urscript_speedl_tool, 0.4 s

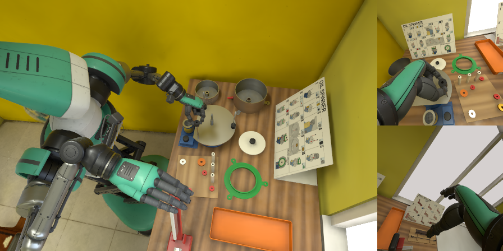R -92 558 148, 46 87 -19, 80 -50 -33, 96, tips 15 -12 123, 21 106 124, 4 106 125, -13 107 122, -28 104 102. L -37 882 524, 3 91 -42, -100 0 -7, 8, tips 17 -31 124, 16 -63 125, 6 -45 63, -10 -43 56, -22 -42 51. Base. Camera 1129, -7 86 50, 100 8 0

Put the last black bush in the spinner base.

speedl(in_tool([0.000, 0.000, 0.000, 0.00, 0.00, 0.00]), a=5) # right
rq_move(0) # right
set_thumb([0.000, 0.000, 0.000]) # right
set_index([0.000, 0.000, 0.000]) # right
set_middle([0.000, 0.000, 0.000]) # right
set_ring([0.000, 0.000, 0.000]) # right
set_little([0.000, 0.000, 0.000]) # right
speedl(in_tool([-0.008, 0.002, 0.019, 0.00, 0.00, 0.00]), a=5) # left
rq_move(255) # left
set_thumb([0.000, 0.000, 0.000]) # left
set_index([0.000, 0.000, 0.000]) # left
set_middle([0.000, 0.000, 0.000]) # left
set_ring([0.000, 0.000, 0.000]) # left
set_little([0.000, 0.000, 0.000]) # left
set_base([0.000, 0.000, 0.000])
